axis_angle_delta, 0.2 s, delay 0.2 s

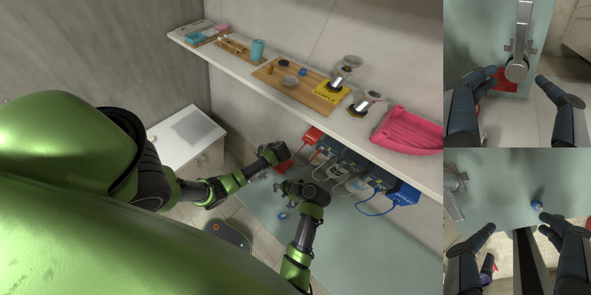R 416 -131 189, -2 -6 -100, -35 -93 6, 72, tips 0 -45 146, 12 44 147, -12 44 147. L 560 32 188, 15 -12 -98, 27 96 -8, 62, tips 0 39 146, 12 -40 147, -12 -40 147. Base. Camera 92 38 976, 45 28 -85, 52 -85 0

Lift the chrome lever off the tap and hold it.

right position: 0.0 -0.2 0.0; rotation: 0.94 0.34 0.01 0.1; gripper: 7.2; thumb: 0.0 -0.1 0.0; index: 0.0 0.0 0.0; middle: 0.0 0.0 0.0
left position: 1.9 -0.9 -3.5; rotation: 0.37 0.93 -0.05 10.7; gripper: 6.6; thumb: 0.0 0.3 0.0; index: 0.0 -0.1 0.0; middle: 0.0 -0.1 0.0
base: 0.0 0.0 0.0
